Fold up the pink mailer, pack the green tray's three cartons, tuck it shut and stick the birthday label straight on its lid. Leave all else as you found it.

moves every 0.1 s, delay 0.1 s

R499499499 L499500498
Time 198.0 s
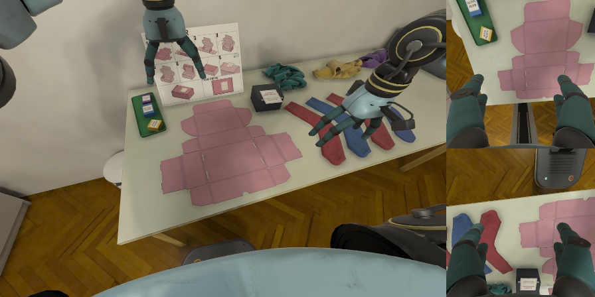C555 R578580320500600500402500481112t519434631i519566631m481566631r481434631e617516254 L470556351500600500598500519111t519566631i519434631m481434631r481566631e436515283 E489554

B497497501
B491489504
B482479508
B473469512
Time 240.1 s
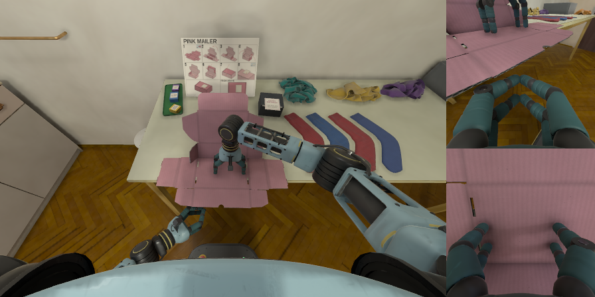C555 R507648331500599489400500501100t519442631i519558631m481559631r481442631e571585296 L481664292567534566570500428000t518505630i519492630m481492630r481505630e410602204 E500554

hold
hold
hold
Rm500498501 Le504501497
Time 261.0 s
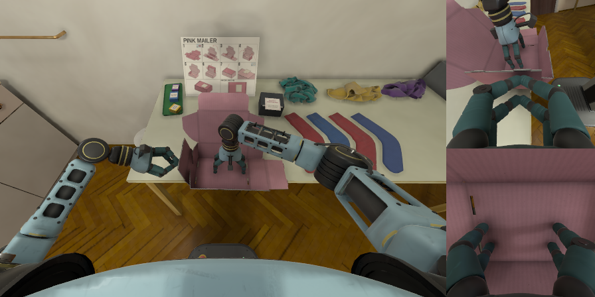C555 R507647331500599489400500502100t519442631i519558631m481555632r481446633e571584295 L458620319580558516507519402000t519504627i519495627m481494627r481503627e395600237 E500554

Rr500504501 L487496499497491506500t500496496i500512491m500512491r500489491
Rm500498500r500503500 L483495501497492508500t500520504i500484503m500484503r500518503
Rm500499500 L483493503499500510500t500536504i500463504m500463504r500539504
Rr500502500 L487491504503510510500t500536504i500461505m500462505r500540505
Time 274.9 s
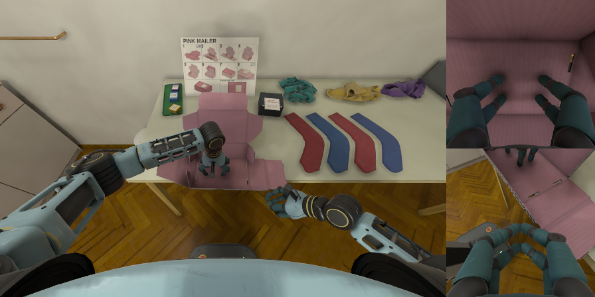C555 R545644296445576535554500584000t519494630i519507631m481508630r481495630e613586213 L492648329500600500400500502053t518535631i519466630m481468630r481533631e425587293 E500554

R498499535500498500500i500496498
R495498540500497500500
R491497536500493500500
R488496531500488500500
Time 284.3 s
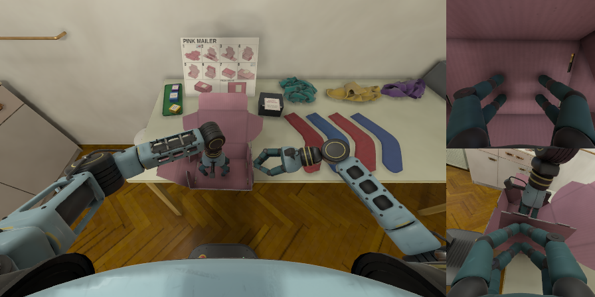C555 R532621320413549509495473596000t518493630i519504630m481506632r481495631e609598244 L492648329500600500400500502053t518535631i519466630m481468630r481534631e425587292 E500554

Ri500496499r500508497
hold
Rt500503499m500491496
Rt500504499i500494498m500490496r500510496
Rt500505498i500493497m500489495r500511495
Rt500506498i500492496m500487494r500512494
Rt500507497i500490495m500486493r500513493
Ri500489495m500485493r500515493
Rt500502499i500496498m500492496r500508496
R499500500499500500500t500501499i500498499m500494497r500505497
R507500499497505497500
R518499498495511494500t500504498i500495497m500490495r500509495
R527498496493517492500t500506497i500492496m500488494r500512494
R530497496492519491500t500506498m500487494
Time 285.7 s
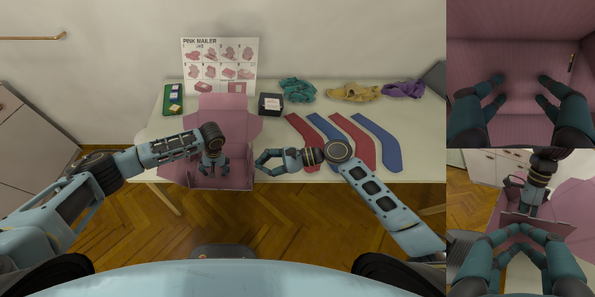C555 R535621319415551512499476597000t518492630i519505630m481506631r481494631e611596243 L492648329500600500400500502053t518535631i519466630m481468630r481534631e425587292 E500554

R527495496493517491500t500502499i500497498m500493496r500507496
R524494498494512491500t500492500i500509500m500506499r500493499
R519493500498502490500t500483501i500519501m500518500r500482500
R514492503502492490500t500483501i500520501m500519500r500480500
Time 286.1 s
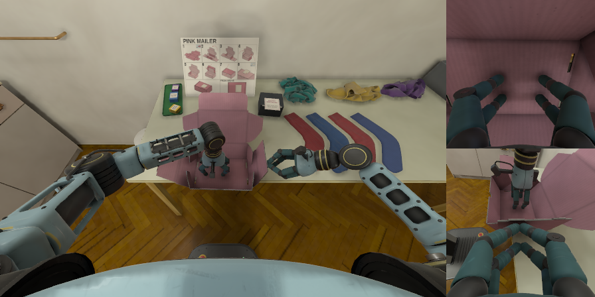C555 R546619318426562524517484597002t518489630i519507630m481508630r481492630e618586236 L492648329500600500400500502053t518535631i519466630m481468630r481534631e425587292 E500554

R510491505505484489500
R508490505505481489500m500508500r500492500
R507489505506480489500
R506489505506480489500 L498508499t500497500i500507500m500505500r500493500
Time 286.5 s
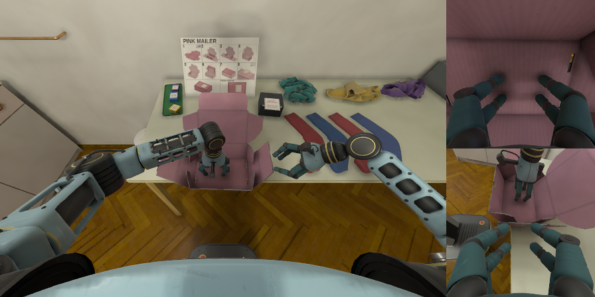C555 R550616319431571515498478597034t518475631i519525631m481525631r481475631e620583243 L492648329500600500400500502053t518535631i519466630m481468630r481534631e425587292 E500554

R506489505506480489500m500501500 L498499499t500486498i500522496m500520496r500478496
R506490506506480489500 L498487499t500474493i500539487m500537487r500461486
R506490505506480489500 L497472499t500465486i500550473m500548473r500450472
R505490504506480489500 L496459500t500503502i500491503m500491503r500509503
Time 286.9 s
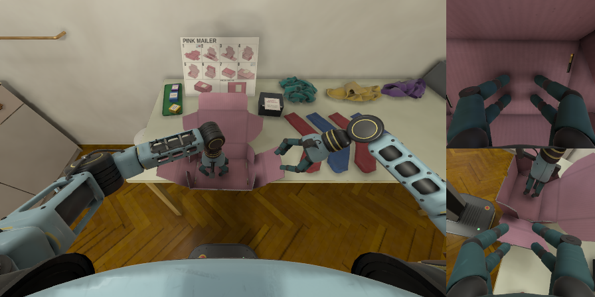C555 R552613321438578504472473592035t518474631i519526631m481526631r481474631e619582251 L492646328500600500400500502011t518518627i519490625m481490625r481510625e424586292 E500554

R502491503505480489500 L494454500t500514506
R500495503504485492500 L494464500i500474511
L496480500
R499499501
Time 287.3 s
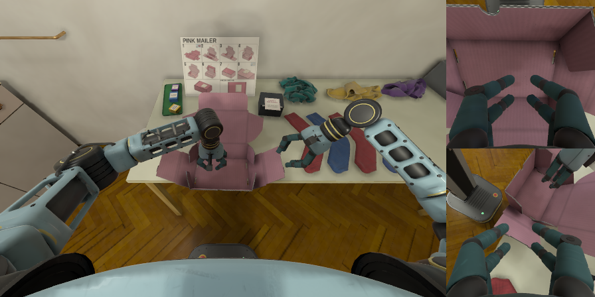C555 R554611322447585497451472582035t518474631i519526631m481526631r481474631e617582258 L490633328500600501400500502031t518525631i519477630m481477630r481523631e422582293 E500554

hold
hold
R499500500501497498500 L497492500
R498500502501493495500 L495484501
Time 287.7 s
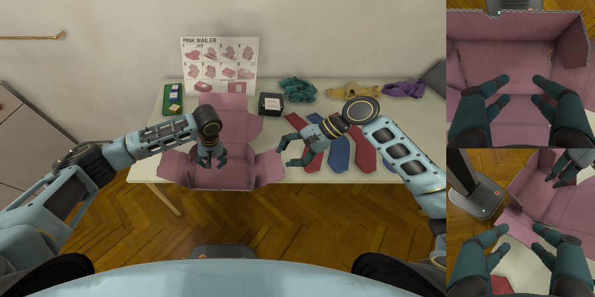C555 R554611322447585497450472582035t518474631i519526631m481526631r481474631e616582258 L490632328500600500400500502035t518526631i519475631m481474631r481526631e422582293 E500554

R494502506501487494500 L491476504498500500500
R489504509499482494500 L486473506495500500500
R485506512498479494500 L478479512489500500500
R481508514497478493500 L471488516483500500500
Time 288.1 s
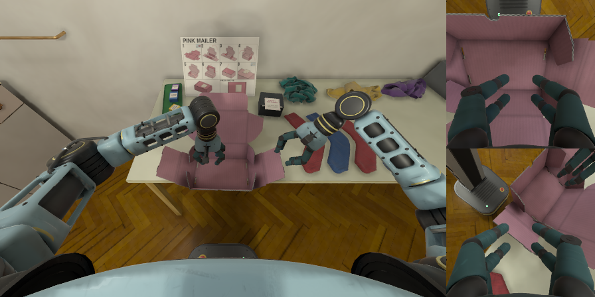C555 R552612324454588489436475573035t518474631i519526631m481526631r481474631e611584267 L487624330500600497400500502035t518526631i519475631m481474631r481526631e420578295 E500554

R479509514498478493500e471499540 L467497520480500500500e503484508
R478510514498478493500e472493539 L464501521478500500500e507481510
R479510514498478494500e473487537 L463502522478500501500e513477513
R479510514498478494500e472485536 L465501521479500501500e520480513
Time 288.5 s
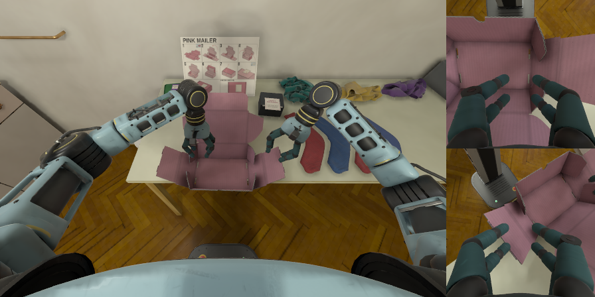C555 R546615328464590477419482556035t518474631i519526631m481526631r481474631e603584277 L478623335500597477400500502035t518526631i519475631m481474631r481526631e421574296 E500554

R479510514498478494500e470483534 L475500515486500501500e517486509
R479510514498478494500e467482533
R479510514498478493500e464481531
R479510513498478493500e461481529
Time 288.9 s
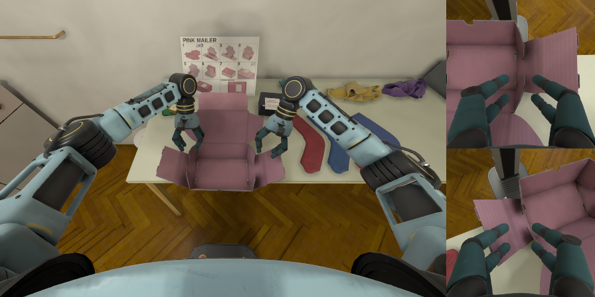C555 R539619334480591464405491530035t518474631i519526631m481526631r481474631e590577291 L468623340499591458400500502035t518526631i519475631m481474631r481526631e426569299 E500554

R479510513498478493500e458480527
R481509513498479494500e458481522
R487506509499485496500e469486515
hold
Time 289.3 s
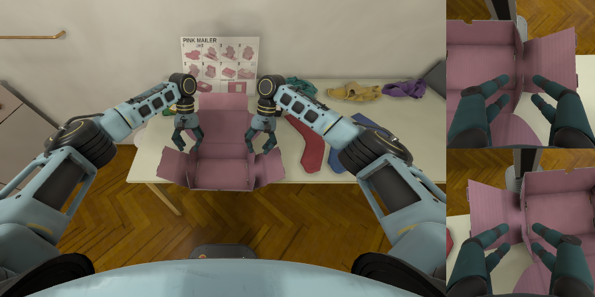C555 R533622338495591459400498508035t518474631i519526631m481526631r481474631e580572298 L468623341499591458400500502035t518526631i519475631m481474631r481526631e426569299 E500554

R498500500
hold
hold
hold
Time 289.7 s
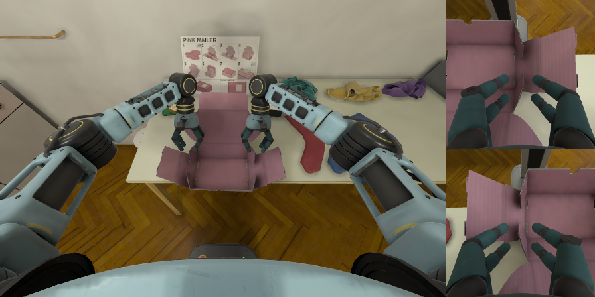C555 R531623339500591458400500501035t518474631i519526631m481526631r481474631e576570300 L468623341499591459400500502035t518526631i519475631m481474631r481526631e426569299 E500554

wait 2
R501499497 L499499497
hold
L499499497
hold
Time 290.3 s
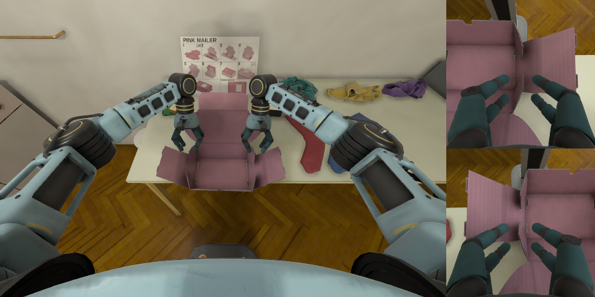C555 R532623339499591458400500501035t518474631i519526631m481526631r481474631e577570299 L468623340499591459400500502035t518526631i519475631m481474631r481526631e426569299 E500554

L500499498
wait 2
R500509499499500500500 L500509499499500500500
R499518500 L500518500498500500500
R498525500498501500500 L501525501497500500500
